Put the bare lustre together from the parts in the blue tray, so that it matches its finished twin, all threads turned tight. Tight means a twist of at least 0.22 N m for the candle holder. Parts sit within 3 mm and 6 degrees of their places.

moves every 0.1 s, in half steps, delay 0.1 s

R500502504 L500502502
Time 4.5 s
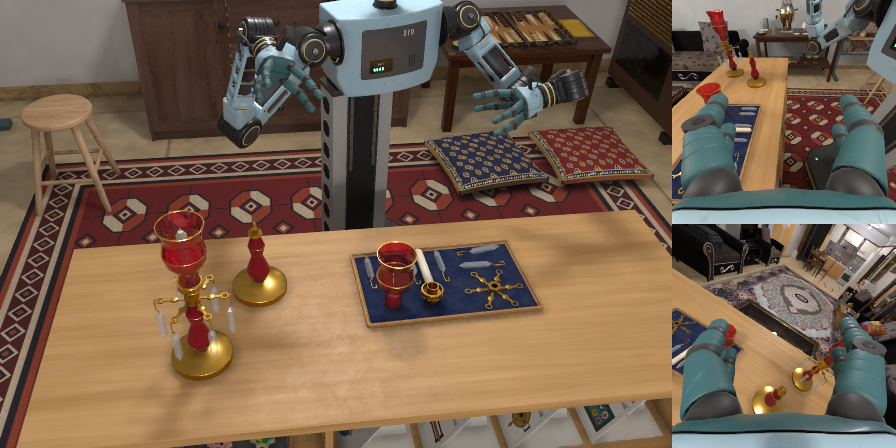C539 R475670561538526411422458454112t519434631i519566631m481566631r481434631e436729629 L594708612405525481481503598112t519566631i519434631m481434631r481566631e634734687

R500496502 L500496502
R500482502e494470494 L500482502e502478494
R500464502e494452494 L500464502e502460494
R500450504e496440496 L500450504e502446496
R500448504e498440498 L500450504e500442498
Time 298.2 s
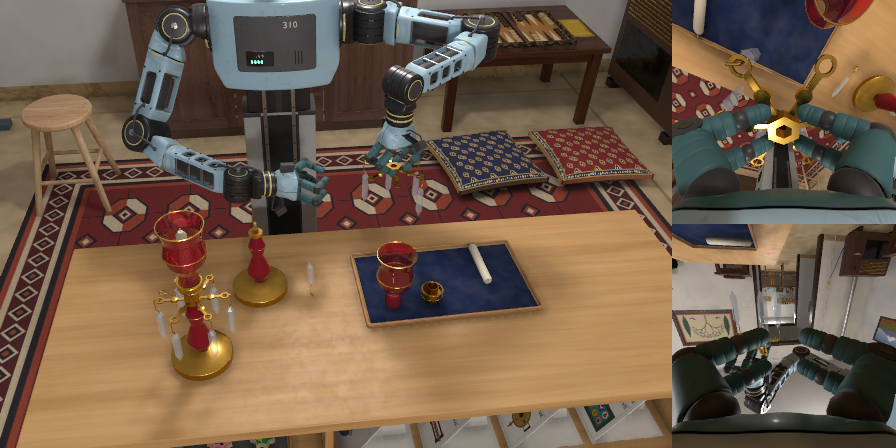C539 R493734576594515531469502595025t519480609i519520609m481521609r481480609e380721604 L533720564496600498416496446021t519519609i519481608m481482609r481518609e584665623

R406492507479436539500t500502499i500498499m500497499r500502499 L498500502500526500500
R410494503475436539500t500500501i500501501m500500501r500500501 L498500502500530500500
R414496499471436537500t500501500i500499501m500500501r500500501 L498498504500536498500
R418500495467436533500 L498498504500540498500i501512493
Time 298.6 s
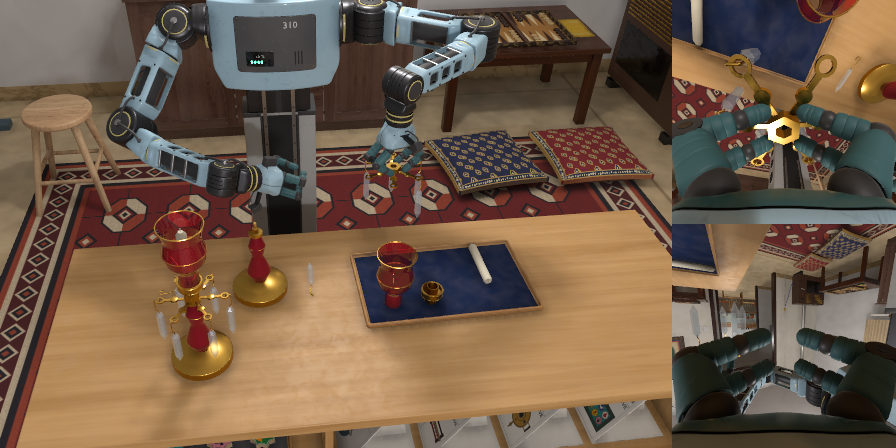C539 R478733578574537557439502579021t519482609i519519608m481518609r481482608e377711594 L533720563496600498410496457021t519519609i519481608m481482609r481518609e584665623

R420502493465436531500 L498498502500546498500
R422504491463436529500 L498500502500548498500e498492496
R424504489461436525500m500500499e519454459 L500500502500550498500
R426506489457434523500 L500500504500550498500
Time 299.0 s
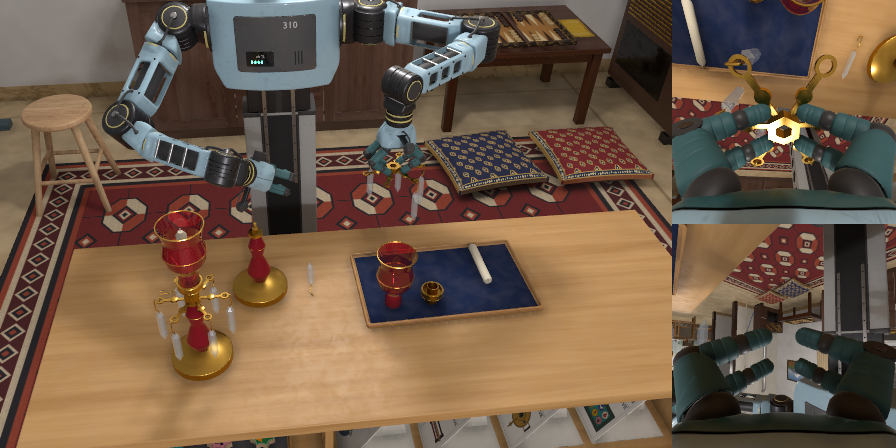C539 R465733577545558568416502554019t519482609i519518609m481518610r481482609e379703586 L533720564497600499402497480021t519518609i519481608m481482609r481518609e584665623

R428508486455434518500e505452466 L498500504500550500500
R429510484455436514500e497442468 L498498502500550500500e498492496
R429512480456436510500e485430471 L498500502500552500500
R429514478456436506500e479438481 L498500502500552498500
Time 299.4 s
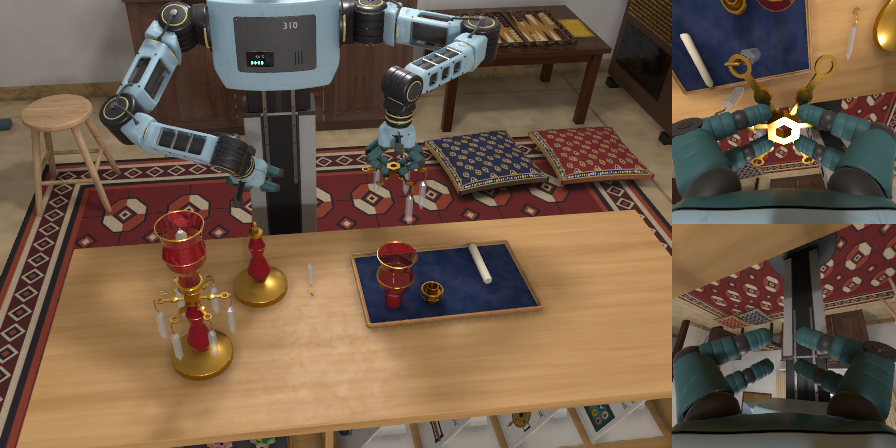C539 R453735575515577562402501522019t519482609i519518609m481518609r481482609e379696581 L533720564497600500400497507021t519518609i519481608m481482609r481518609e584665622

R429516474456436500500e472450491 L498500502500552498500
R429518472458434499500 L498498502500550498500
R429520470460434495500 L498498502500550500500
R431522466460434491500 L498500502500550500500
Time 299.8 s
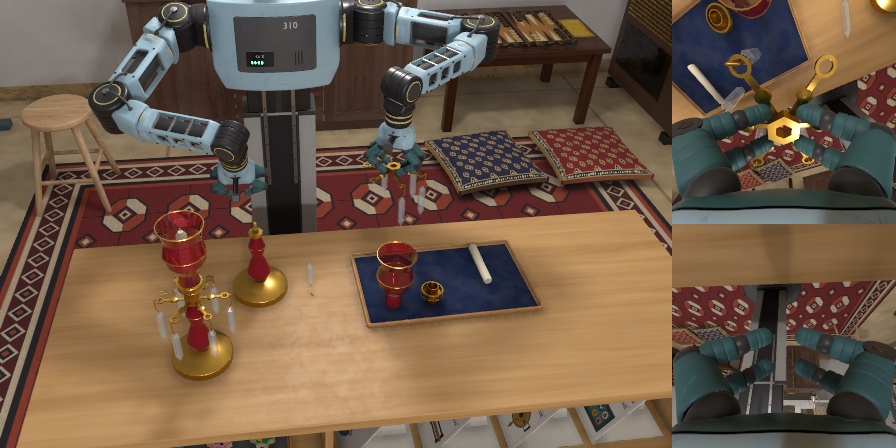C539 R441737570495590543401501486019t519482609i519518609m481518609r481482609e375688579 L533720564498600501406498535021t519518609i519481608m481482609r481518609e583664622

R431526462462434487500 L498500502500552500500
R431528456465434485500 L498500502500552500500
R432532452469434483500 L498500502500552500500
R434536450473432481500 L498500504500550500500
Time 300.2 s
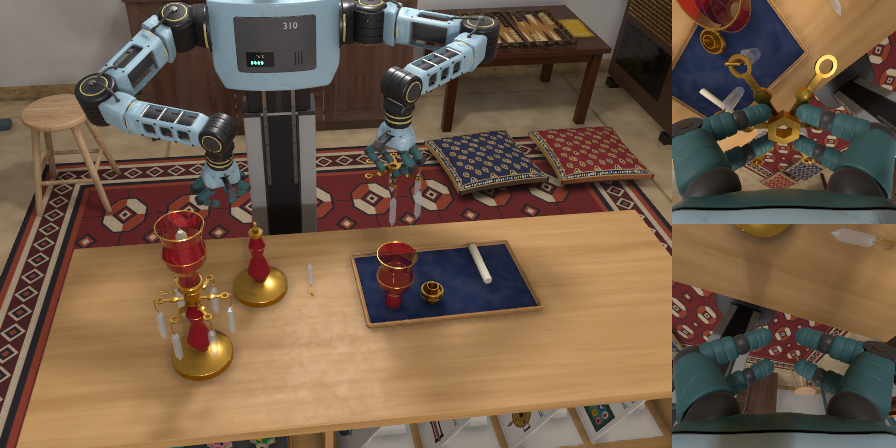C539 R430741563490597521412501452019t519482609i519518609m481518609r481482609e366685583 L533720564498600502420497560021t519518609i519481608m481482609r481518609e583665621

R436538446477430481500 L500500504502550500500
R436542444479430481500 L500500502502550500500
R440548440484428485500 L500500502502550500500
R444554438490426490500 L498500502500550500500
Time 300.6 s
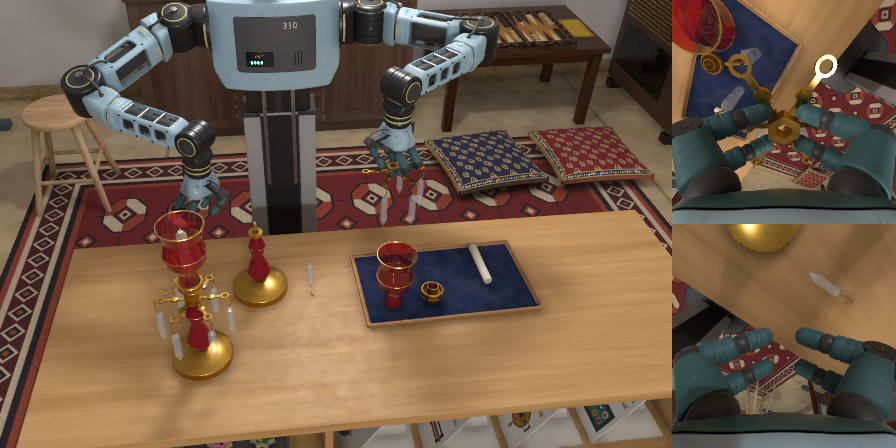C539 R420747554496600505436501423019t519482609i519518609m481518609r481482609e357683590 L533720564498600503440497580021t519518609i519481608m481482609r481518609e583665621

R452560438496424496500 L498500502500548500500
R460568441498424498500 L500500502500546500500
R472576445498424500500 L500500502500540500500
R482584451498424500500 L500500502502536500500e498490496
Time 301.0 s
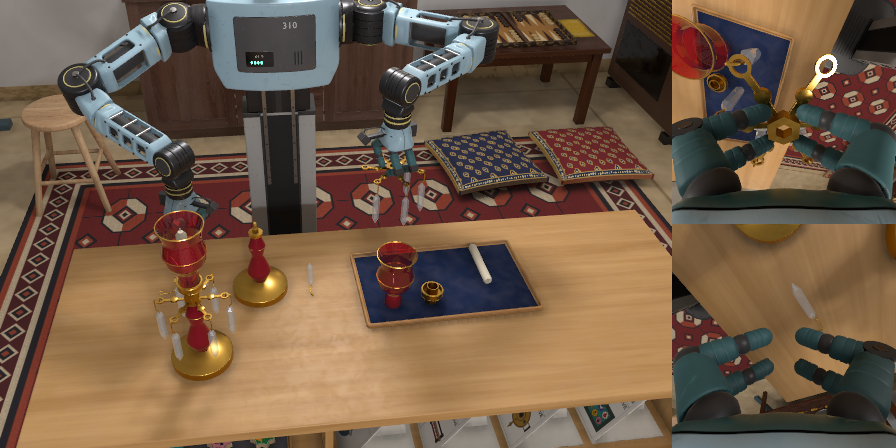C539 R412756544499600501473501404019t519482609i519518609m481518609r481482609e356684591 L532720564499600504464496593021t519518609i519481608m481482609r481518609e583665620

R495590460498428500500 L500500504502530500500
R505590468498436500500 L500500502500526500500
R511582476498448500500 L500500502500520500500
R513566484498462500500 L500500502500516500500
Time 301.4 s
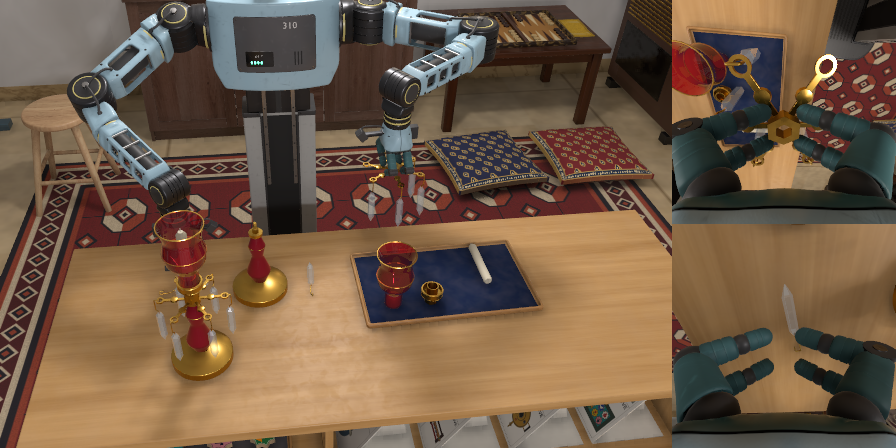C539 R410770537500600501512501401019t519482609i519518609m481518609r481482609e361689588 L533720564499600504481495598021t519518609i519481608m481482609r481518609e583664620

R508544492498476500500
L498500504500506500500
R502510500
hold
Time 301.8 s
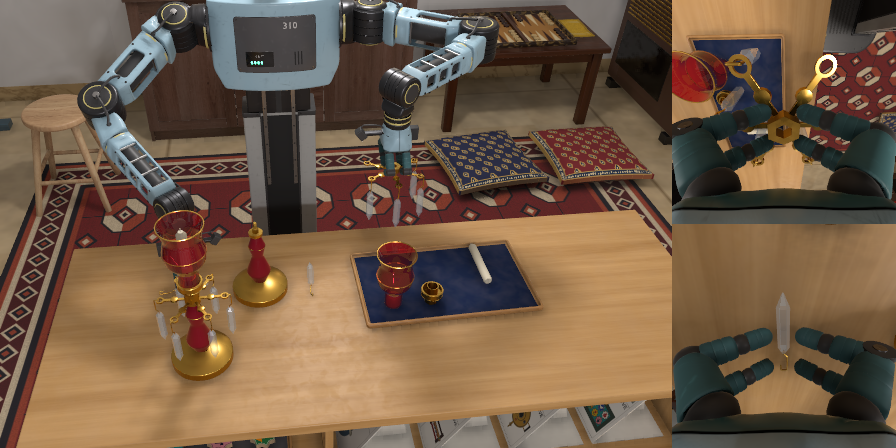C539 R412778534499600500529500404019t519482609i519518609m481518609r481482609e366692587 L533720564500600505488495599021t519518609i519481608m481482609r481518609e583664620

hold
hold
hold
hold
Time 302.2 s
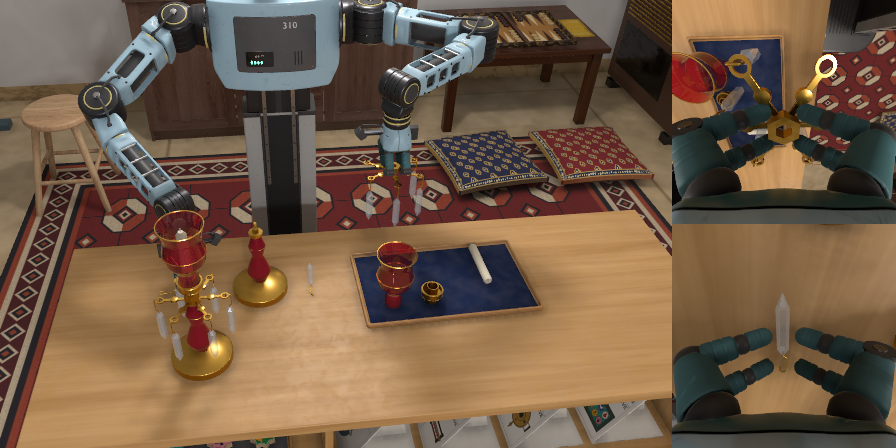C539 R412779534500600500529500404019t519482609i519518609m481518609r481482609e366692586 L532720564500600505489495599021t519518609i519481608m481482609r481518609e583664620

hold
R502500502
hold
hold
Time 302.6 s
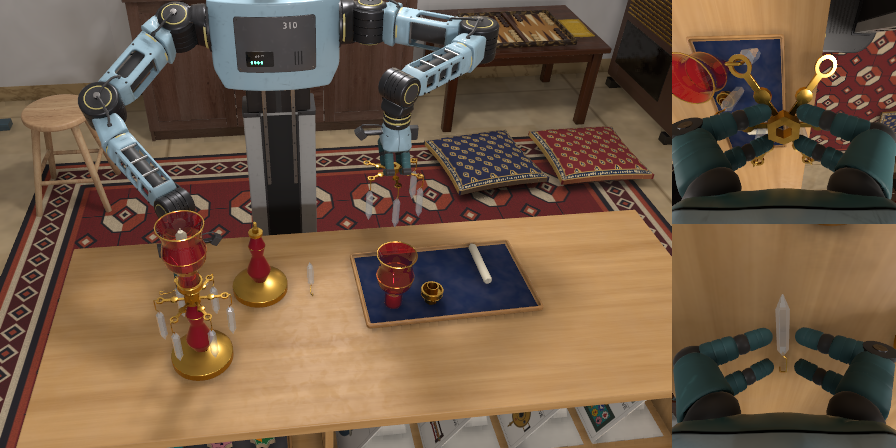C539 R412779534500600500529500404019t519482609i519518609m481518609r481482609e366692586 L532720564500600505489495599021t519518609i519481608m481482609r481518609e583664620

R500502502
hold
hold
R498518504
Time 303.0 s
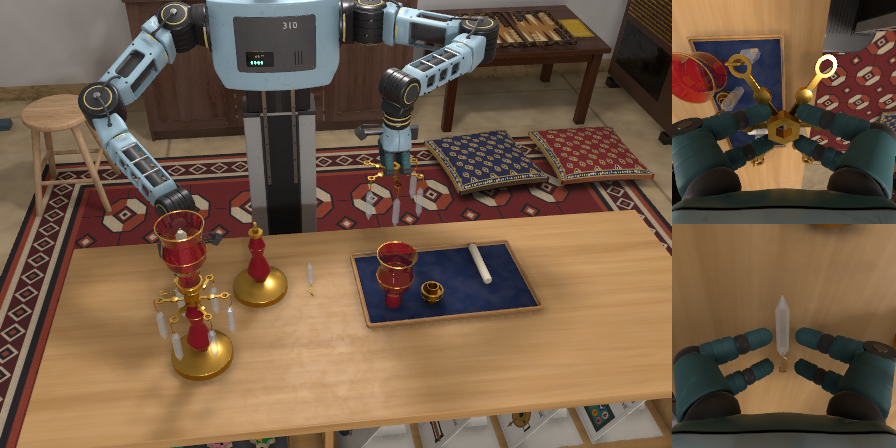C539 R412779535500600500529500404019t519482609i519518609m481518609r481482609e366692586 L533720564500600505489495599021t519518609i519481608m481482609r481518609e583664620

R498532504
R498548504500502500500
R498552504
R498548502
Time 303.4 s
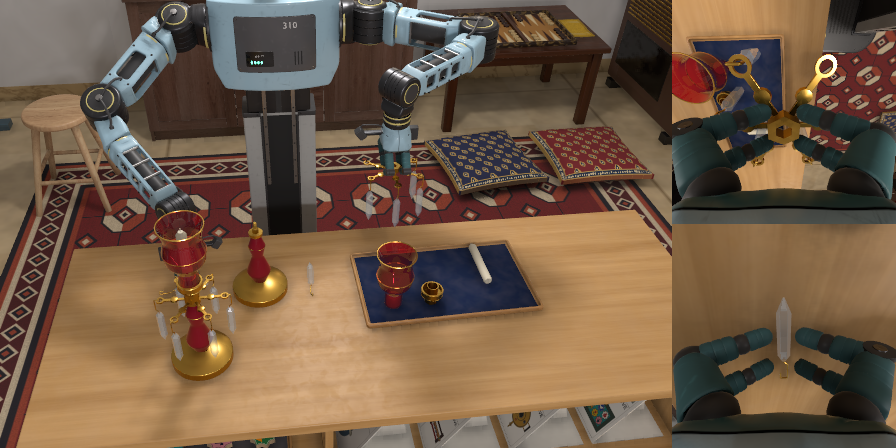C539 R412782535500600500529500404019t519482609i519518609m481518609r481482609e367694586 L532720564500600505489495599021t519518609i519481608m481482609r481518609e583664620

R500538502
R500524502
Rt500499500
Rt500504501i500496501m500496501r500504501
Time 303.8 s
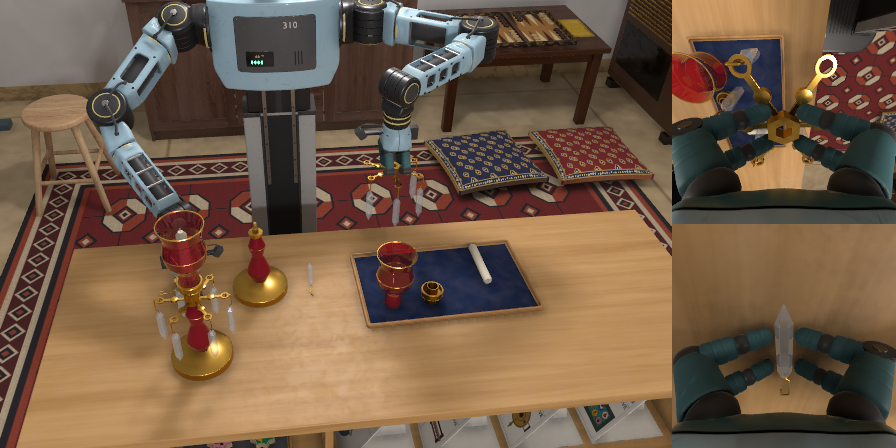C539 R412788535500600500528500404018t519483608i519517608m481518609r481482608e370696586 L533720564500600505489495599021t519518609i519481608m481482609r481518609e583664620

L498500498
Rt500504501i500496501m500496501r500504501
Rt500499501i500501501m500496501r500504501
R498514502t500501500i500499500m500499500r500501500
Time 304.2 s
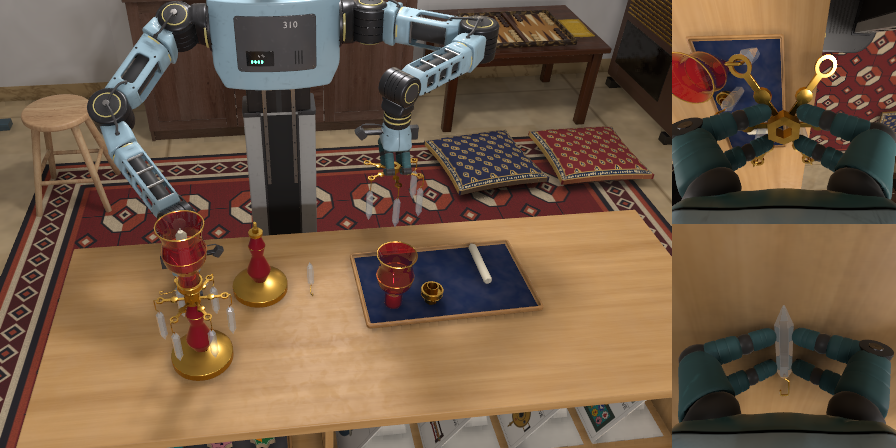C539 R412788535500600500528500404012t519486608i519515608m481515609r481485608e370697586 L533720564500600505489495599021t519518609i519481608m481482609r481518609e582664620

Rt500502499i500496498m500497498r500503498
Rt500503498i500495497m500496497r500504497
hold
hold
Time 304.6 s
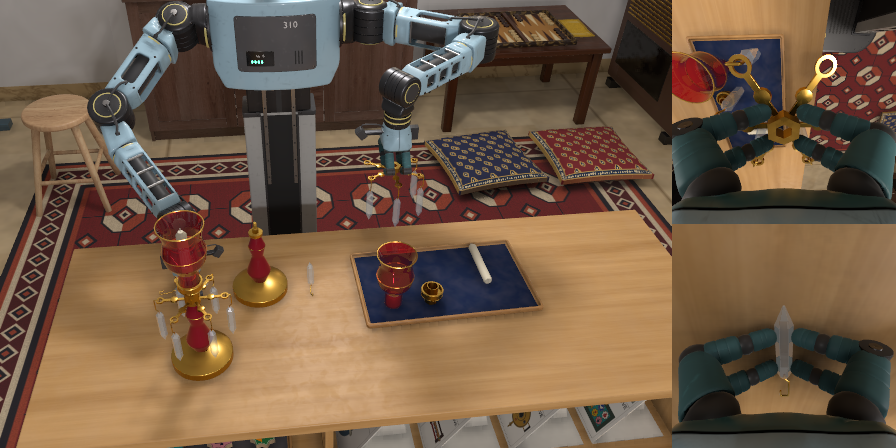C539 R412788535500600500528500404011t519486607i519514607m481514608r481486607e370697586 L533720564499600505489495599021t519518609i519481608m481482609r481518609e582664620

Rt500502500i500496499r500503499
hold
hold
R498508502
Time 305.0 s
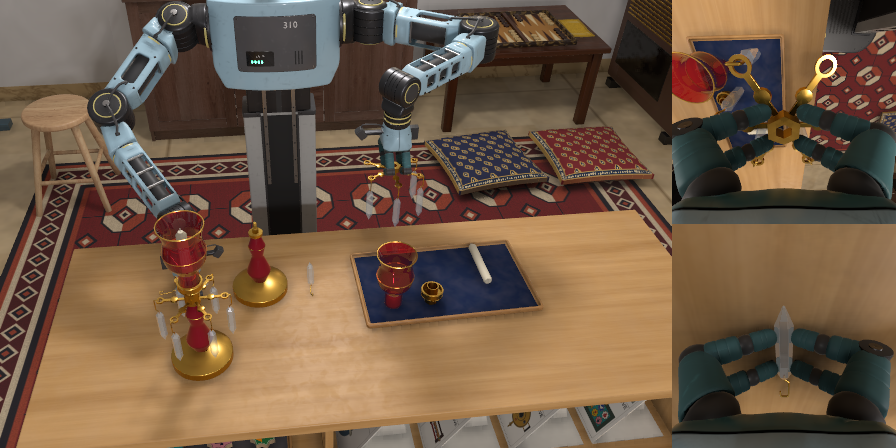C539 R412788535500600500528500404011t519487607i519514607m481514607r481487607e370697586 L533720564500600505489495599021t519518609i519481608m481482609r481518609e582664620

R498504502
R498502502
R498498502
R498492502
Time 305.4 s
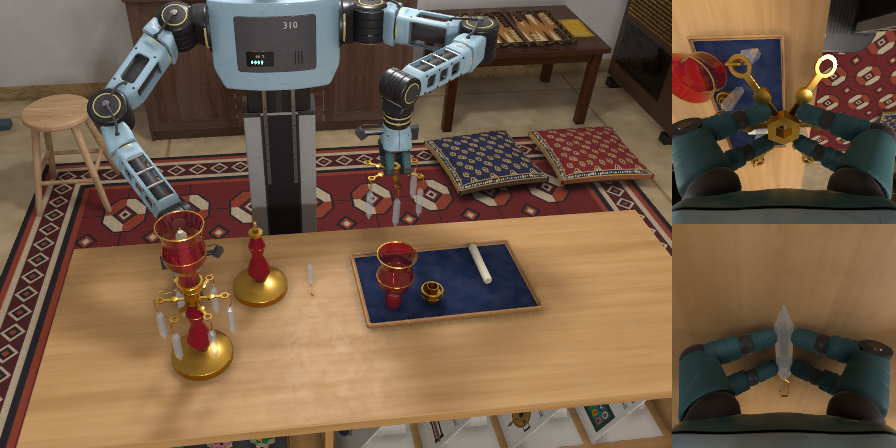C539 R412788535500600500528500404011t519487607i519514607m481514607r481486607e370697586 L533720564500600505489495599021t519518609i519481608m481482609r481518609e582664620

R498486502
R500482502r500504498
R500480502t500502499m500498500r500503499
R500478502m500498501
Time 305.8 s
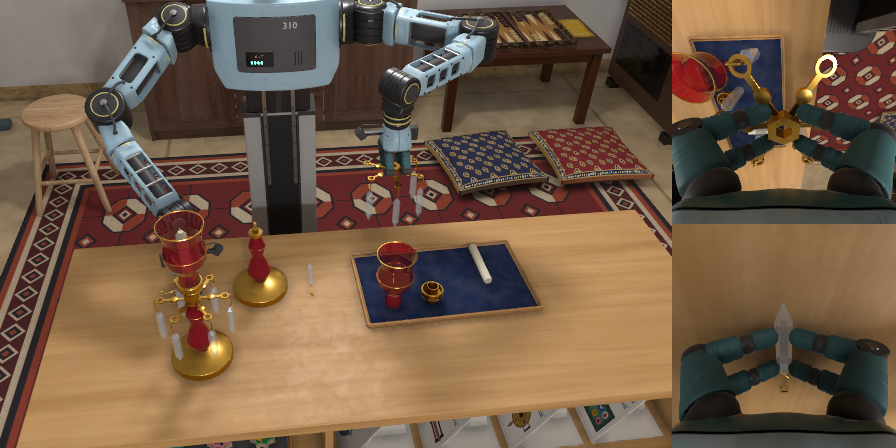C539 R412786535500600500528500404007t519488607i519511607m481511606r481488607e369696586 L532720564500600505489495599021t519518609i519481608m481482609r481518609e582664620

R500478502t500502500i500498500m500498500r500502500
R500476502t500503502i500498503m500498503r500502503
Rt500503502i500498503m500497502r500502503
R498490500t500503501i500497502m500497502r500503502
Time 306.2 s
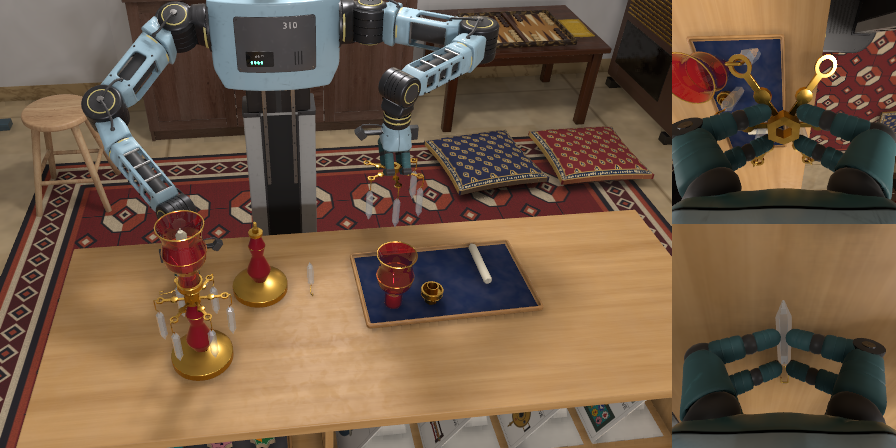C539 R412783535500600500528500404003t519490607i519509607m481509607r481491607e367694587 L533720564500600505489495599021t519518609i519481608m481482609r481518609e582664620

Rt500504501i500496501m500496501r500504501
Rt500501499i500499499m500499499r500501499
Rt500502498i500496497m500496497r500504497
R500496502t500502498
